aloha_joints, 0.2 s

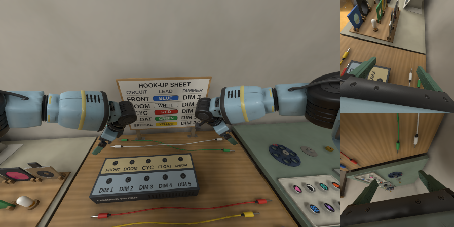R joints 125 27 -126 91 82 -99 -31, 524 -319 191, 1 -69 -72, 100 0 1, 110. L joints 125 22 -125 89 85 -100 -29, 524 277 190, 1 69 -72, 100 -1 0, 110. Torso joints 466. Base. Camera 161 -7 599, 80 -7 -60, -8 -100 0
[2.173, 0.378, -2.185, 1.546, 1.485, -1.751, -0.501, 1.00, 2.187, 0.478, -2.204, 1.588, 1.429, -1.734, -0.540, 1.00, 0.466, 0.000, 0.000, 0.000]

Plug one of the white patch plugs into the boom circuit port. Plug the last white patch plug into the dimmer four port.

[2.174, 0.378, -2.185, 1.547, 1.485, -1.751, -0.500, 1.00, 2.188, 0.479, -2.204, 1.589, 1.429, -1.734, -0.540, 1.00, 0.466, 0.000, 0.000, 0.000]
